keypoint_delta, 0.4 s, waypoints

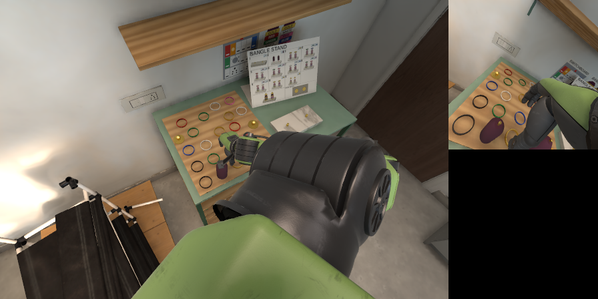R 11 680 389, -1 100 4, -37 -4 93, 73, tips 15 3 125, 21 91 126, 4 91 125, -12 92 122. Base. Head -51 59. Camera 900, 0 86 51, 100 0 0

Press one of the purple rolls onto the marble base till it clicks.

R475491515485497482519504501t500499500i500499500m500500500r500500500
